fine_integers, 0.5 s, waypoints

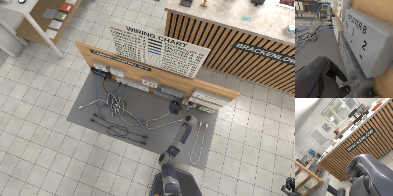R 401 -444 181, 34 93 -15, 94 -34 0, 18, tips 17 24 106, 17 71 108, 7 43 75, -10 40 66, -21 39 59. L 698 337 85, 64 5 -77, 8 -100 0, 0, tips 15 -37 124, 15 -60 126, 7 -45 62, -10 -43 56, -22 -42 51. Base. Camera 248 406 1402, 30 10 -95, 34 -94 0
40054,-44422,18058,-15873,-11109,-13722,1849,1685,2354,10635,1679,7102,10788,662,4305,7465,-974,4011,6565,-2142,3886,5924,69784,33717,8486,-29230,-1101,-10639,40,1467,-3694,12388,1547,-5982,12590,657,-4485,6224,-1034,-4309,5565,-2211,-4214,5091,0,0,0

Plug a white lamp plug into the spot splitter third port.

40070,-44423,18049,-15874,-11113,-13724,1878,1680,2374,10634,1606,7133,10746,663,4306,7476,-978,4027,6571,-2158,3945,5887,67209,33717,10109,-29314,-680,-10718,1124,1557,-2577,12366,1533,-6933,12532,657,-4435,6524,-1034,-4159,5815,-2161,-4114,5292,12,-1,-3
